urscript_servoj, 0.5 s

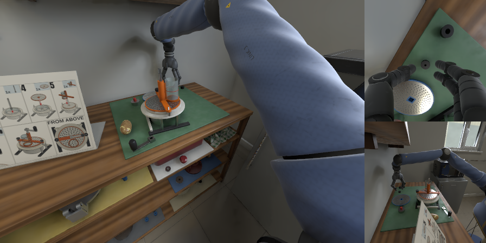R joints 123 1 -146 53 -64 58 -94, 1009 -107 65, 0 1 -100, -61 -79 0, 44, tips 0 -34 176, 15 32 178, -15 32 178. Torso joints 397. Base. Camera 142 -19 387, 78 -15 -61, -20 -98 0
servoj([2.1528, 0.0221, -2.5481, 0.9291, -1.1250, 1.0154, -1.6401])
rq_move(182)
set_thumb([0.000, -0.034, 0.176])
set_index([0.015, 0.032, 0.178])
set_middle([-0.015, 0.032, 0.178])
set_torso([0.397])
set_base([0.000, 0.000, 0.0000])

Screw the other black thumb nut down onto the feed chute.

servoj([2.1343, 0.0317, -2.5157, 0.9276, -1.1439, 0.9773, -1.6492])
rq_move(181)
set_index([0.015, 0.033, 0.177])
set_middle([-0.015, 0.033, 0.178])
set_base([0.000, 0.000, 0.0005])
